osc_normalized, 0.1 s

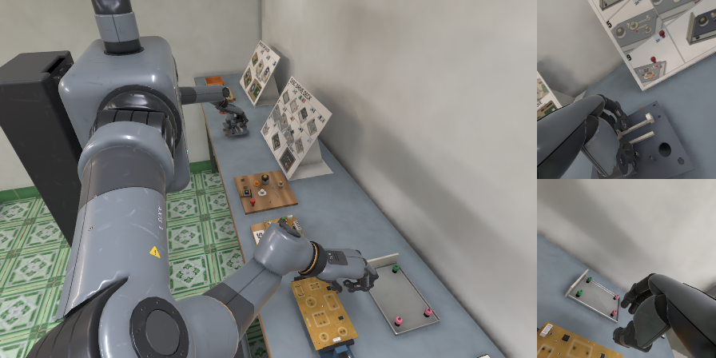R 423 -304 142, 29 -7 -96, 95 -14 29, 34, tips 17 22 124, 26 72 125, 6 72 125, -13 40 67. L 358 721 18, 3 1 -100, -96 -29 -3, 10, tips 17 -27 107, 25 -63 109, 6 -44 72, -13 -41 64. Base. Camera 151 -638 714, 21 78 -60, 97 -26 0

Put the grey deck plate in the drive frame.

[0.000, 0.000, 0.000, 0.000, 0.000, 0.000, 0.29, 0.000, 0.000, 0.000, 0.000, 0.000, 0.000, 0.000, 0.000, 0.000, 0.000, 0.000, 0.000, 0.001, 0.000, 0.011, 0.000, 0.000, 0.000, 1.00, 0.000, 0.000, 0.000, 0.000, 0.000, 0.000, 0.000, 0.000, 0.000, 0.000, 0.000, 0.000, 0.000, 0.000, 0.000]
